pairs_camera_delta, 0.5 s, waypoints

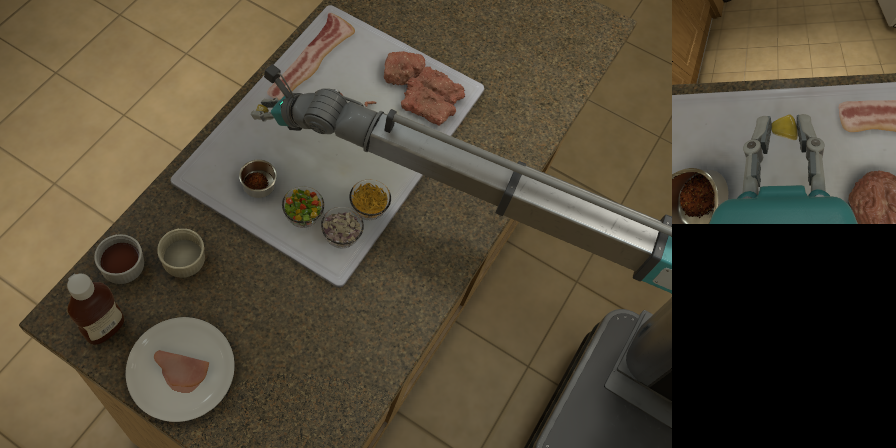R -156 -241 1660, -70 -13 70, 55 -72 42, 25. Camera 1443, 5 -47 -88

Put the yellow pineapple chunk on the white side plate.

position x=-40 y=+149 z=-91 rotation rx=+1.8 ry=-6.4 rz=-6.2 grip=-1
